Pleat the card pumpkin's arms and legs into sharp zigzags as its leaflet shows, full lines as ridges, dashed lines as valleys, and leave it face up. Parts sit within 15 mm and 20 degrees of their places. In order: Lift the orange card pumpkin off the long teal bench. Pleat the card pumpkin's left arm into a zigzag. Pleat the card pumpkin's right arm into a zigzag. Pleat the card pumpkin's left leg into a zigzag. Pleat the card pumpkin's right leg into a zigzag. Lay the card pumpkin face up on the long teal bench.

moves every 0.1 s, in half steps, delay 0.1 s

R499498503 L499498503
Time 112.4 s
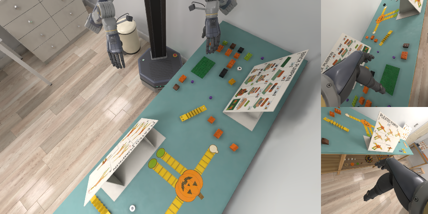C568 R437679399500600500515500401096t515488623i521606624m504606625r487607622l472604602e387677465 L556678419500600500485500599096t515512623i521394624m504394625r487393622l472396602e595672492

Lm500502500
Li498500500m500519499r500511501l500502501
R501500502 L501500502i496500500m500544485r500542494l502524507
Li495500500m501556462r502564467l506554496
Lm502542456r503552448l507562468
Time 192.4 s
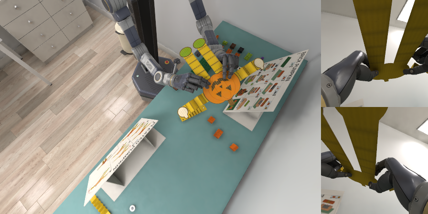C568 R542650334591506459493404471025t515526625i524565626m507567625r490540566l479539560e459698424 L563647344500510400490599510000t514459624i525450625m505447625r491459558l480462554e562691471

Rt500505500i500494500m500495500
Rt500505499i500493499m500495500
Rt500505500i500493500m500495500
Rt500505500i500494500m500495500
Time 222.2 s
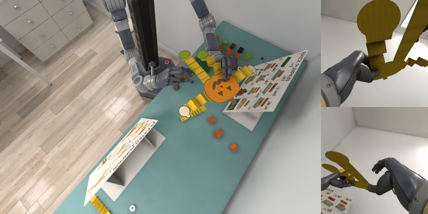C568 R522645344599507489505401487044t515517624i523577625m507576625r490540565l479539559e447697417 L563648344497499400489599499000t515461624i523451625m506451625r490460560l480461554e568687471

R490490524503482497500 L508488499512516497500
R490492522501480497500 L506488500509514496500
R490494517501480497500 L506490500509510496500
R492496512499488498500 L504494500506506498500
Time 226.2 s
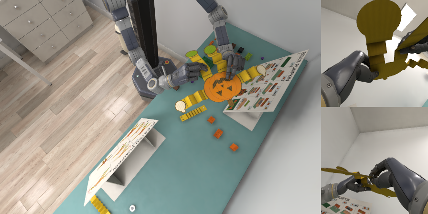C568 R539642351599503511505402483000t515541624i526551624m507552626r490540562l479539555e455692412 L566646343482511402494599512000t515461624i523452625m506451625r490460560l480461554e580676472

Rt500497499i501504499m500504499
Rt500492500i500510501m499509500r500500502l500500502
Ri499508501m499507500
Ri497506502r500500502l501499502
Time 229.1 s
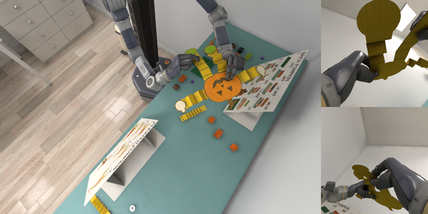C568 R533644365599493510492400506000t515538624i524550625m506552624r490540566l478539559e452698419 L566646343482511402494599512000t515461624i523451625m506451625r490460560l480461554e580676472

R500494496504500500500t504529485r500500497
R504490488510500502500t504529485m499486492r500500497l500500498
R505490485516500506500l500500498
R505490485519500509500t505527486i493486493r500500497l501501498
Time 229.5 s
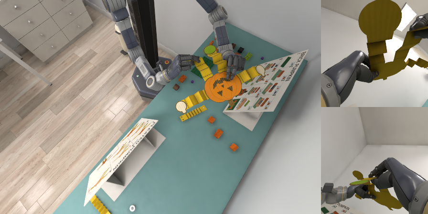C568 R534643364599493510493400502000t514542623i526547625m504550624r490540562l479539556e453697419 L566646343482511402494599512000t515461624i523451625m506451625r490460560l480461554e580676472

R505488485522500510500r500500497l501501498
R505486485526500511500
R505488485529500512500t504525488i495485493m498490494r500501497l500500498
R505490485529500512500t504519492i497488495m498493497
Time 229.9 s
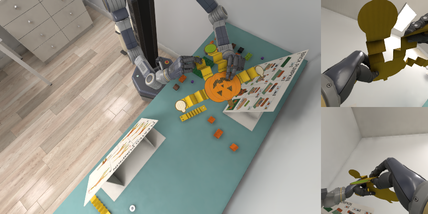C568 R535641360599499511501401485000t515542623i523549625m507549623r491540559l479540553e452697418 L565646343482511402494599512000t515461624i523451625m506451625r490460560l480461554e580676472

R504490483527500513500m499493496l499501498
R506490482524500512500m499492496r499501499
R506490484521500509500
R505490487516500506500
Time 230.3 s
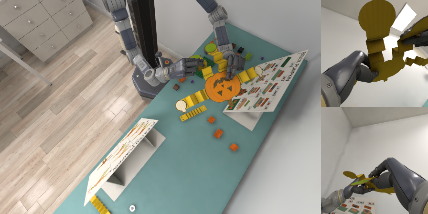C568 R536640356599505512509406467000t515542623i526548625m506550624r491541557l478541551e451697417 L566646343482511402494599512000t515461624i523450625m506452624r490460560l480461554e580676472

R501492493509500505500r500502499
R499496498
hold
hold
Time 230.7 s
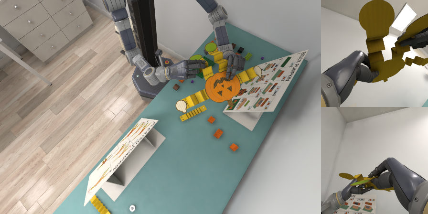C568 R538639354599509513514410458000t515542623i526547625m506549624r490543556l478541551e450696415 L566646343482511402494599512000t515461624i523450625m506452624r490460560l480461554e580676472

R497504508495500498500t502515494i495491496m500494497
R496508512489502494500t501505498i498497499m500498499
R495510515486502493500t500499500i500501500m500501500
R495510515484500494500t500498500i500502501m500502500
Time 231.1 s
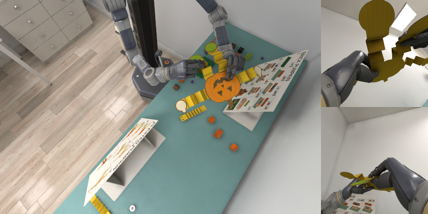C568 R537640354599508513512409460000t515541623i526547625m506550624r490543556l478541551e450696416 L566646343482511402494599512000t515461624i523450625m506452624r490460560l480461554e580676472

R493510514480500493500t500497500i501505502m500503500
R493508514476500490500t500497500i501505501m500504500e503500501
R495508513476502488500t500489500i500517499m500511500r500498504l501499504e504498498
R495508513473502487500t500489500i500514500m500511501r500499504l500499503
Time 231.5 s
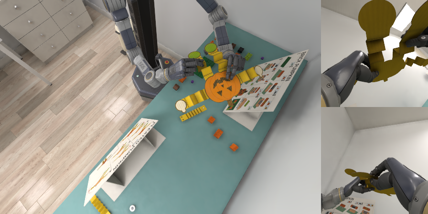C568 R536642357599503511506403475000t515537624i526552626m506553624r490543556l478541551e451697418 L566646343482511402494599512000t515461624i523450625m506452624r490460560l480461554e580676472

R494508516470500486500t500492501i498511500r500498507l501498506
R494508516470500486500t500499501i498503500l500499503
R494508516471502488500r500500504l500500503
R492508518471502488500t500502500r500500502l500500502
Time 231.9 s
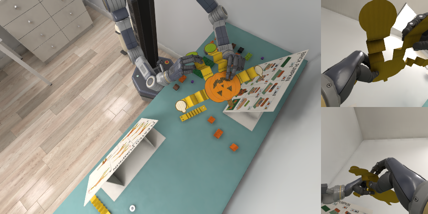C568 R535644360599495510496400496022t515527624i525565626m506563625r490541562l478539556e453696417 L565646343482511402494599512000t515461624i523450625m506452624r490460560l480461554e580676472

R490510522474500489500r500500502l501499502
R489512526476500488500l501499502
R488514533476500490500r500500502
R485514537479500491500
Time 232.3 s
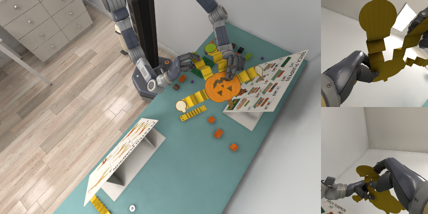C568 R533646364599488510487402516020t515529625i524564625m506564625r490541565l479539559e454696417 L566646343482511402494599512000t515461624i523450625m506452624r490460560l480461554e580676472

R483514537482500492500
R484514535484500494500
R490508524490500496500
R496502512495500498500
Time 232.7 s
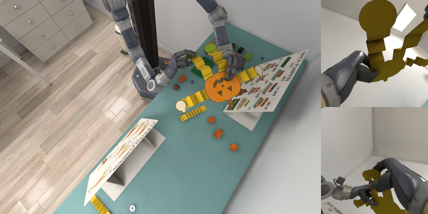C568 R530649372598484511481406530020t515529624i524564625m506564625r490541566l479539559e453698421 L565646343482511402494599512000t515461624i523450625m506452624r490460560l480461554e580676472

R498500505
hold
hold
hold
R495484498501498508500t500505500i500495500m501495500
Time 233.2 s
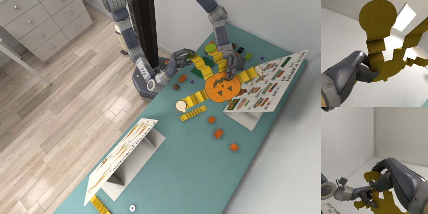C568 R530650373598483512481407532020t515529624i524564625m506564625r490541566l479539559e453698422 L566646343482511402494599512000t515461624i523450625m506452624r490460560l480461554e580676472

R491474493501494513500
R491480495499496509500t500505500m500495500
R496492500500498504500t500505500i500495500m500495500
Rt500505500i500495500m500495500
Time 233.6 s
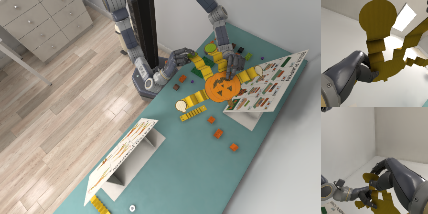C568 R529647372598490514486406531011t515534625i524560625m507559625r490541566l479539559e452697419 L565646343482511402494599512000t515461624i523450625m506452624r490460560l480461554e580676472

Rt500505500i500495500m500495500
Rt500505500i499495500m500495500
Rt500505500i500495500m500496500
Rt501511496i498495498m499495497r500500499l500500499
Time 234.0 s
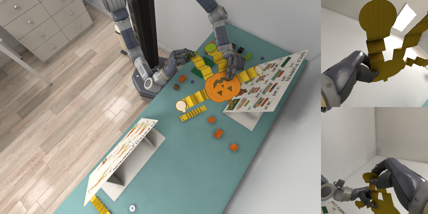C568 R529646372598490515486406531000t515539625i524554626m507553626r490541566l479539559e452697419 L566646343482511402494599512000t515461624i523450625m506452624r490460560l480461554e580676472

R500498500t503524489i497490495m499490494r500500497l500500498
R506498484494500496500t504533482i496486492m498485490l501500497
R514500470489500494500t504531483r500500497
R515498468i497484493m498484491r500500497l501501497
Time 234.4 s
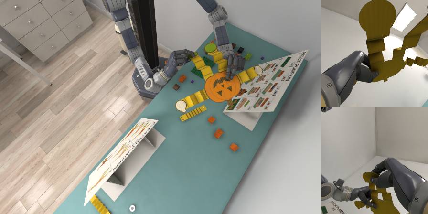C568 R529646371598489515485407533000t515542624i523553625m507552625r490541564l479539558e453696417 L565646343482511402494599512000t515461624i523450625m506452624r490460560l480461554e580676472

R513494473503500501500t504530484
R507488480514500507500r500500497l500500498
R505486485522500510500i492488495r500500497l500500498
R506486489527502513500e488506503
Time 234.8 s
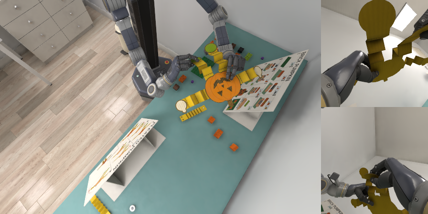C568 R532645364598490515485406531000t515541624i528550624m505552625r490541561l479540555e456692412 L566646343482511402494599512000t515461624i523450625m506452624r490460560l480461554e580676472

R506486489530502514500i494487494r500501497l500501498
R504486488530502516500i497485492
R504488490530502516500
R503486492530502514500i495486493r499501499l500501499
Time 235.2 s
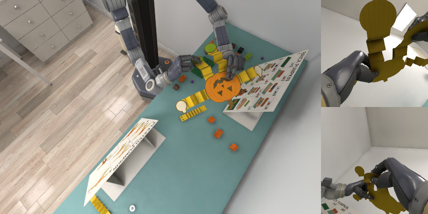C568 R534643361599497513496401511000t515541624i525551625m505552625r491541557l479540552e453694413 L566646343482511402494599512000t515461624i523450625m506452624r490460560l480461554e580676472

R503488492531500513500
R503488492531500513500
R503488492530502514500r500501499l500501499
R504488490530502514500
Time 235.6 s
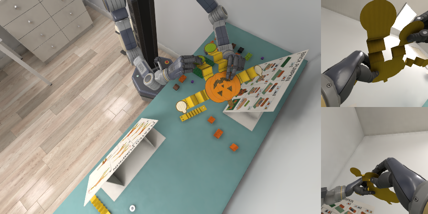C568 R535641359599505513507401487000t515542624i522552625m505551625r490542557l478541551e451695415 L566646343482511402494599512000t515461624i523450625m506452624r490460560l480461554e580676472

R504488490530500514500
R505488487530500514500
R506492484530502516500
R508492484532502515500
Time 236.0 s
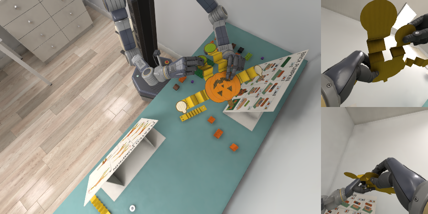C568 R536639356598513515517408465000t515542624i522552625m505551625r490543556l478542551e449695414 L566646343482511402494599512000t515461624i523450625m506452624r490460560l480461554e580676472

R508494482531500513500
R506498484529500512500
R506502484525500513500
R504506490522500512500e487488479
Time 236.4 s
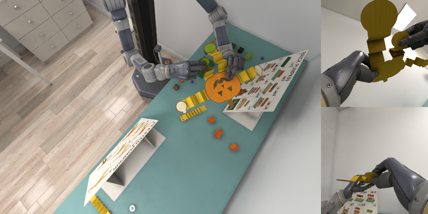C568 R538638352596519518526420445000t515542624i522552625m505551625r490543556l478542551e447693410 L566646343482511402494599512000t515461624i523450625m506452624r490460560l480461554e580676472

R503508492519500509500t503531484
R501504497
hold
hold
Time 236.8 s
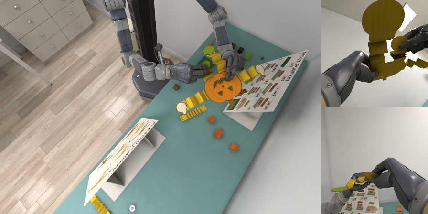C568 R539640350595523521531430436000t515542624i522552625m505551625r490543556l478542551e445692407 L565646343482511402494599512000t515461624i523451625m506451625r490460560l480461554e580676472

hold
R499500503
hold
hold
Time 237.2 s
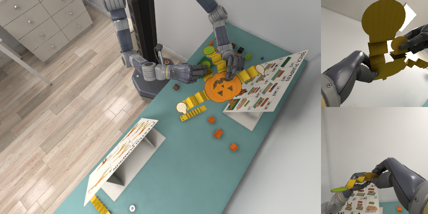C568 R539640350595523521531430436000t515542624i522552625m505551625r490543556l478542551e445692407 L566646343482511402494599512000t515461624i523451625m506451625r490460560l480461554e580676472

hold
hold
hold
hold
hold
hold
hold
hold
hold
hold
Rt502530484
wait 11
R495496513487500495500t500516494i499492497m500492496
R490494524473500487500t499500500i500499500m500499500
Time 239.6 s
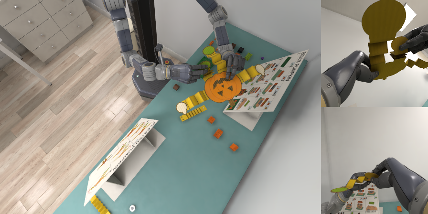C568 R539640350595523521531430436000t514542624i522552625m505551625r490543556l478542551e445692407 L566646343482511402494599512000t515461624i523451625m506451625r490460560l480461554e580676472

R487494527468500485500t500498500i500501500m500501500
R486494528468500485500t500498500i500503500m500503500
R486494528468500485500t500498500i500504500m500504500
R484496530468498485500t500493500i500509500m500510500r500499502l500499501
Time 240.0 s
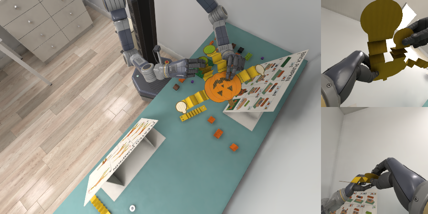C568 R536639356597516516522413455001t514538624i523554625m505554625r490543556l478542551e447695412 L565646343482511402494599512000t515461624i523451625m506451625r490460560l480461554e580676472

R483500533468498485500t501484500i500515500m500517500r500497503l501497503
R479504533470500484500t501482500i500516500m501518500r500498506l500499504
R471504529475500487500i501513500m501513500r500499504l500499503
R464502522481498491500r500500503l500499506
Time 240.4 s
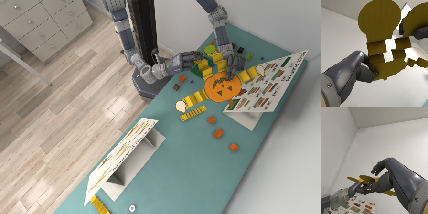C568 R533639361599510513513404474028t515525624i523568625m505569625r490540559l478540553e448697417 L566646343482511402494599512000t515461624i523451625m506451625r490460560l480461554e580676472

R453500511487498495500i501504500r500500502
R442498502r500500502
R438496491499500503500r500500502
R442494481503500507500r500500502
